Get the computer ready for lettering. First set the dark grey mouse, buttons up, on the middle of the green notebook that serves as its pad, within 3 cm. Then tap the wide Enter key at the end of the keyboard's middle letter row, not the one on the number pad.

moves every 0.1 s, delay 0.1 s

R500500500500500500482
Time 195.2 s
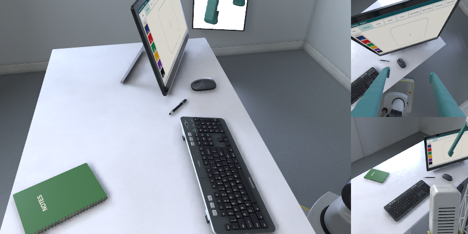C539 R548604533500600500557500582190e637539449

R499504499500498500500
R497510497500495500465
R494518495500491500500
R492525493500486500460
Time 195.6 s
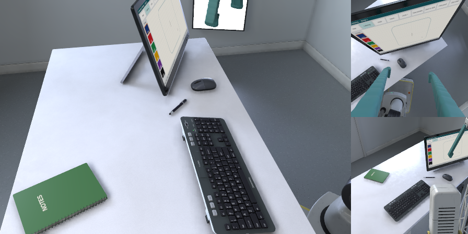C539 R548607533500600500553500585179e637539449

R491530492500483500462
R490532490500483501460
R490533490500483501463
R491533491500482501460
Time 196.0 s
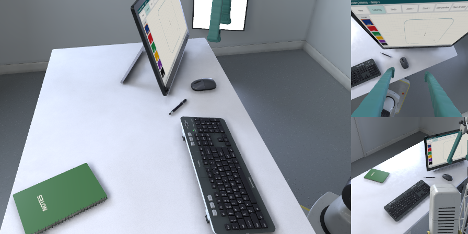C539 R543620529501600500531500595143e638538446

R491534491500482501463
R491533491500482501465
R491533491500482501500
R491534492500483501500
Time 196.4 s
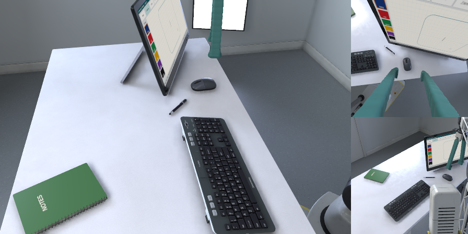C539 R539634525501600500504500600107e638538444

R492533493500484501500
R493532494500485501500
R494530495500489501500
R496527496500495501500
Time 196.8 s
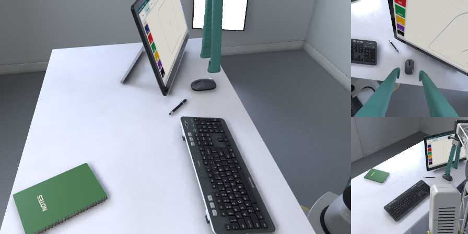C539 R536649522501600500481500598095e637538444

R498522498500498501500
R500515499
R500508500
hold
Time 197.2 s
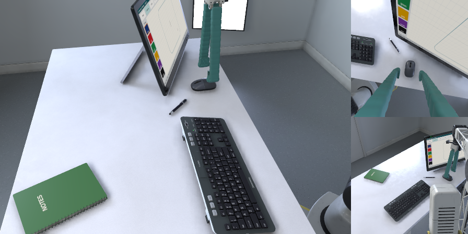C539 R535657522500600500478500598095e636538444

hold
R500501500
R500509500
R501517501500500500491
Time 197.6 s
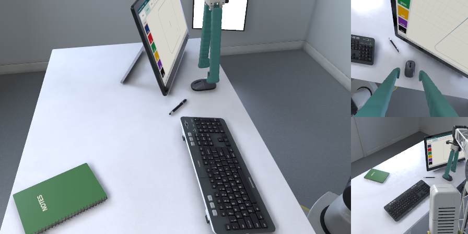C539 R535658522500600500478500598095e636538444

R500522501
R501523500500501500476
R500519500
R500514500
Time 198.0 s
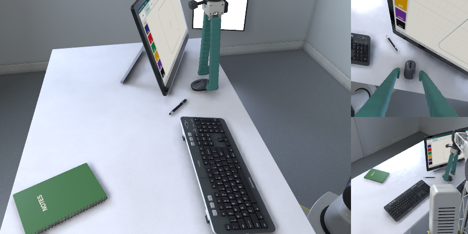C539 R536667522500600500479501598094e635538444

R500507500
hold
R500500500
R500501500500500500481
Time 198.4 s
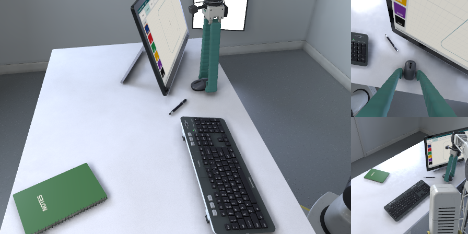C539 R536670522500600500479500598071e635538445

hold
hold
hold
hold
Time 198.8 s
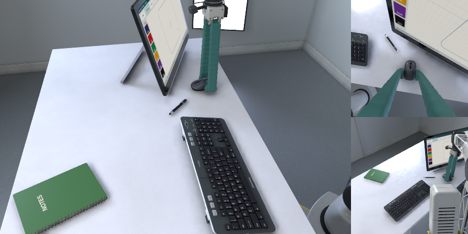C539 R536670522500600500479500598058e635538445

R500499500500500500492
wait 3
R500489498500500500490
R499477494
R496464485
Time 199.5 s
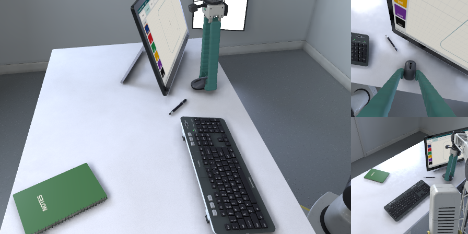C539 R535667521500600500479500598058e635538444

R493460475
R490467462
R487479452
R483490447
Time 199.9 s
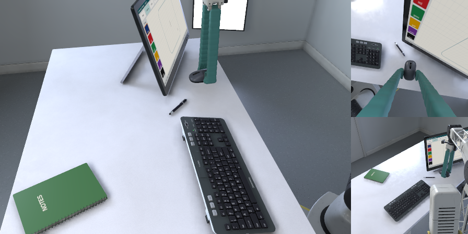C539 R532653508500600501479499598058e639537439

R479496447
R474501449
R470501451
R467501453
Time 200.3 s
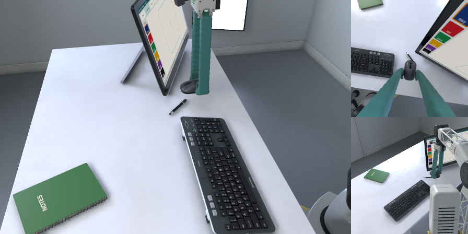C539 R523651486501600502479498598058e639536432

R465500454
R463501455
R462501456
R461501457
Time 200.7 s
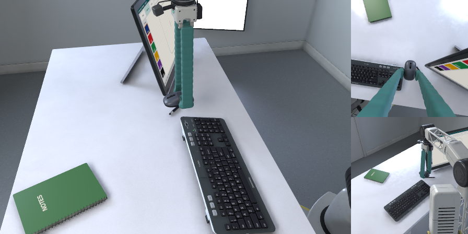C539 R508651467501600502479498598058e631538430

R461500457
R460501458
R460501458
R459501459
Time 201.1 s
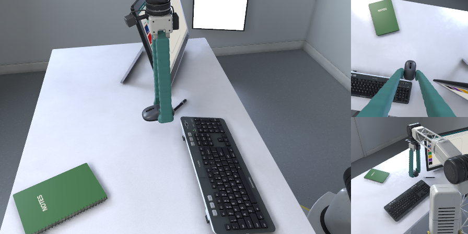C539 R491651448501600502479499598058e619541428

R459501459
R459501459
R459501459
R459501459
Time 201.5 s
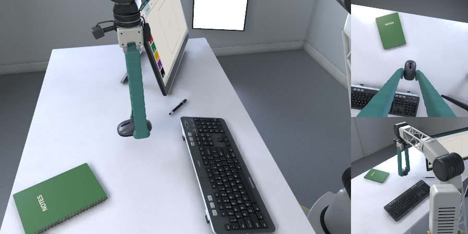C539 R474651431501600501479499598058e603546423

R460501459
R460501459
R460500459
R460500459
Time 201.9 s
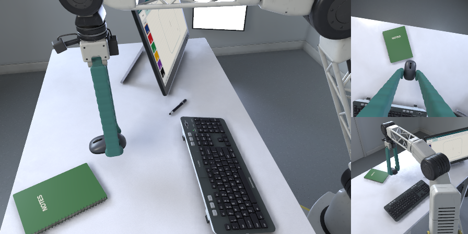C539 R457651413501600501479499598058e586553417

R460501459
R461504459
R462509461
R467514467
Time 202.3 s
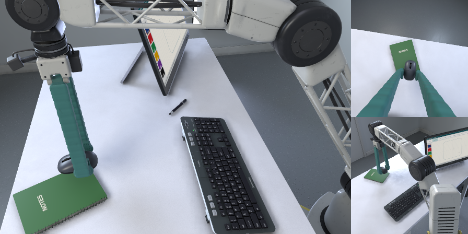C539 R440652395501600501479499598058e568565409

R474518473
R482517482
R489514489
R496507495
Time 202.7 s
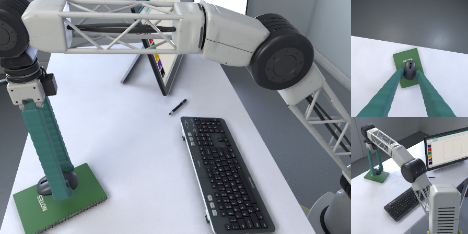C539 R430659385501600500479500598058e555575403

R499502498
R500499500
hold
hold
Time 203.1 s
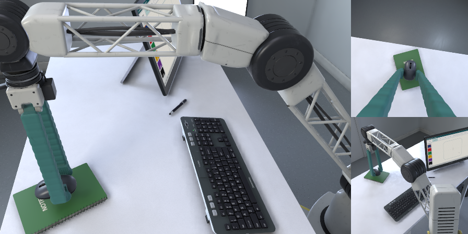C539 R429661384500600500479500598058e554575403

hold
R500505500
R500510501
R500512501
R500511500
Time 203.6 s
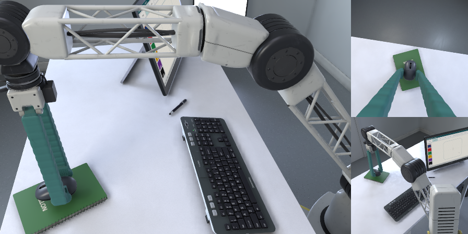C539 R429663384500600500479500598058e555575403

R500508500
R500506500500500501524
hold
hold
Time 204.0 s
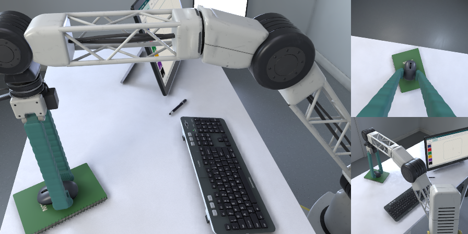C539 R429667384500600500479500598058e555575403

hold
hold
hold
hold
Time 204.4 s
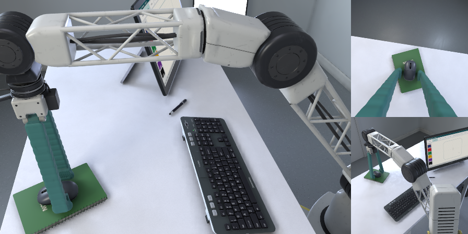C539 R429667384500600500479500598082e556574403

hold
R501489501500500500513
R502477501500501500500
R510464504501505501500
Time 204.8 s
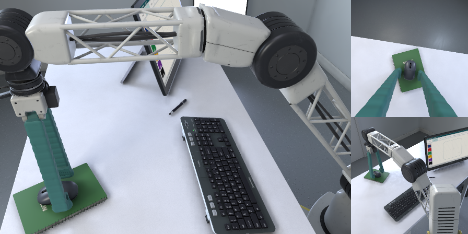C539 R429664385500600500479500598082e556574403

R520460507501508501500
R531466512501511502500
R538481515502513502500
R544489517502514503500
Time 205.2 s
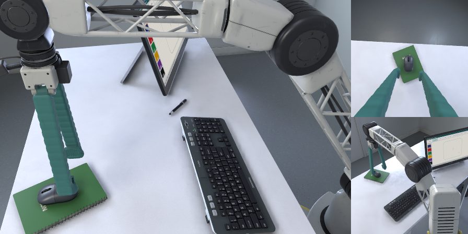C539 R439650388497600501492498600095e565567405

R546494518502514503500
R549497519502515503500
R551499519502516503500
R553498520502516503500
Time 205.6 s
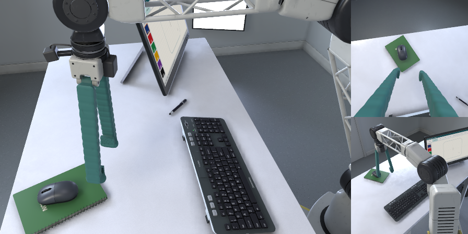C539 R458649396492600505514496599095e590552408

R554498520502516502500
R553498521502516502500
R553498520502516502500
R553498520502516502500
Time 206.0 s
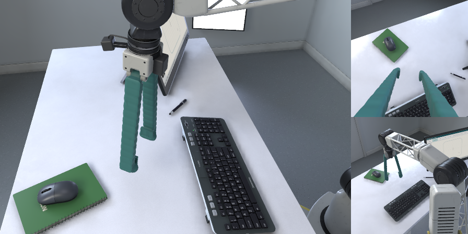C539 R481648405488599509538496593095e618541412

R553499520502516502500
R553499521502516502500
R553499520502516502500
R553499520502516501500
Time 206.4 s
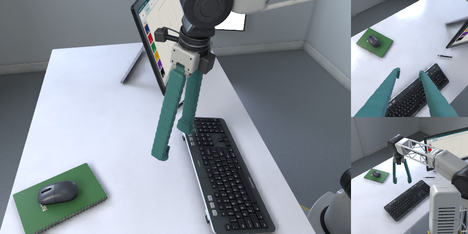C539 R504648413486598515559496581095e643535416

R553498520502516501500
R553499520502517501500
R554499520502517502500
R553501520502516502500
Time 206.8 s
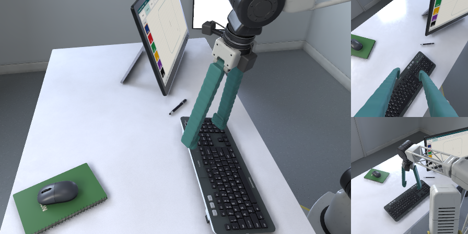C539 R527648422485597520576498564095e666534419

R553502521502516501500
R545508518502514501500
R533518513501510500500
R520524507501507499500
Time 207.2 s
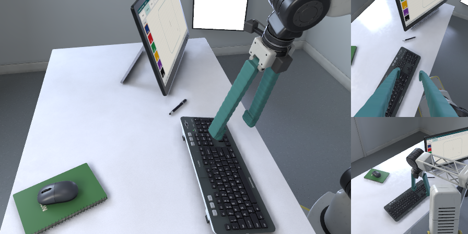C539 R547650430485596525588501547095e687535422

R508523503
R502515501500502499500
R500507500
R500501500
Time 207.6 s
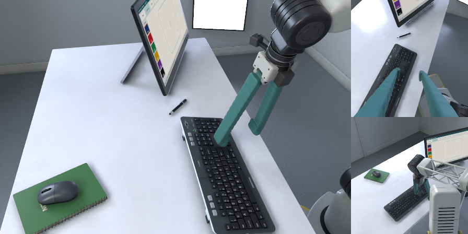C539 R551659431487596526591500542095e689535423

hold
hold
R499503500
R498506499
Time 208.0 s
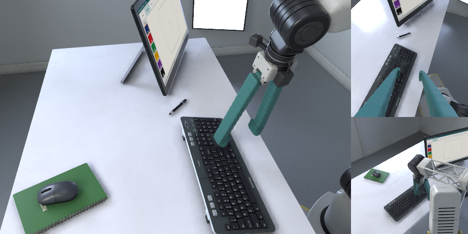C539 R551659431488596526591500542095e689535423

R498508499
R498509500
R498510500
R498510500
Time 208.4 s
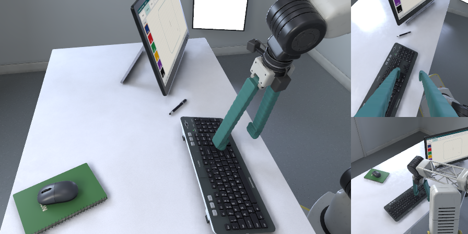C539 R550662431488596526591500542095e687535422

R499507500
R500502500
R501494500
R502485500
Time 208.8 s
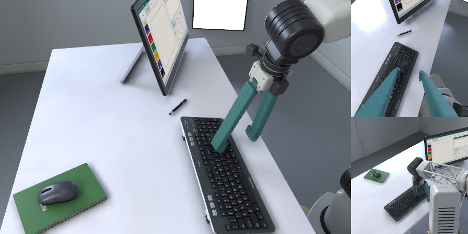C539 R549664431488596526591500542095e686535422

R503472500
R503461501
R503454501
R502454501
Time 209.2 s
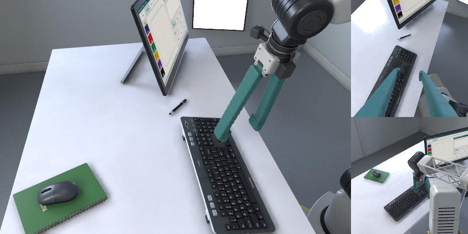C539 R551651431487596526591501542095e690535423

R501459500
R500466500
R499474500
R499482500
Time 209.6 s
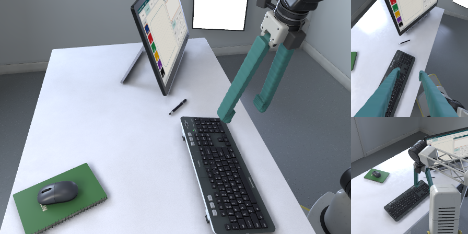C539 R551634431487596526591501542095e692535423

R500492500
R500498500
hold
hold
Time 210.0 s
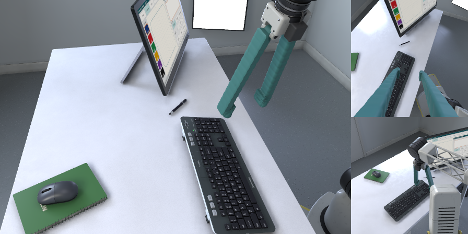C539 R551631431488596526591500542095e691535423

hold
hold
hold
hold
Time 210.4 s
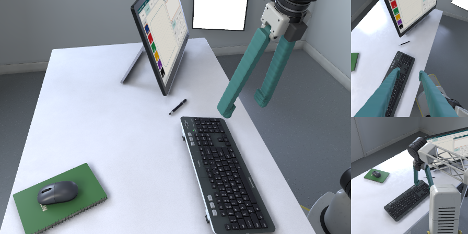C539 R551631431488596526591500542095e691535423

hold
hold
hold
hold
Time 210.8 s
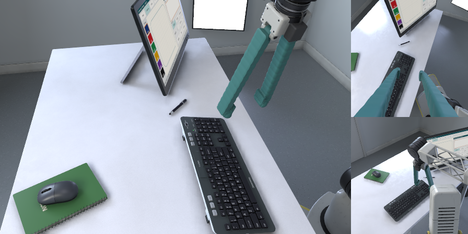C539 R551631431488596526591500542095e691535423

done
